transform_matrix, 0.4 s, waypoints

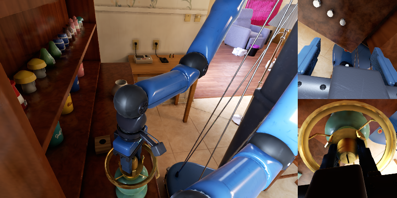R 522 175 151, 0 0 -100, -62 -78 0, 37. L 459 398 103, 0 0 -100, 43 -90 0, 94. Base. Camera 547 471 586, -18 -80 -57, -98 18 6
right matrix: 0.783 -0.622 0.000 0.522 -0.622 -0.783 -0.001 0.175 0.000 0.001 -1.000 0.151; gripper: 0.037
left matrix: 0.902 0.431 0.002 0.459 0.431 -0.902 0.003 0.398 0.003 -0.002 -1.000 0.103; gripper: 0.094
base: 0.000 0.000 0.000

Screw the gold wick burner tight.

right matrix: 0.096 -0.995 -0.001 0.523 -0.995 -0.096 -0.001 0.175 0.001 0.001 -1.000 0.150; gripper: 0.025
left matrix: 0.902 0.431 0.002 0.458 0.431 -0.902 0.003 0.398 0.003 -0.002 -1.000 0.103
